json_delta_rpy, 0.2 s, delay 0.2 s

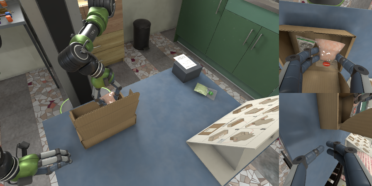R 586 -190 75, 4 78 -62, 0 62 79, 4, tips 0 -11 145, 12 10 146, -12 10 146. L 445 36 102, 19 0 -98, 2 100 1, 38, tips 0 31 145, 12 -26 146, -12 -23 146. Base. Camera 852 -83 640, -53 36 -77, 53 85 3

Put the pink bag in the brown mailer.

{"right": {"grip": 0.04}, "left": {"position": {"x": 1.0, "y": 0.3, "z": -24.5}, "grip": 0.18}}
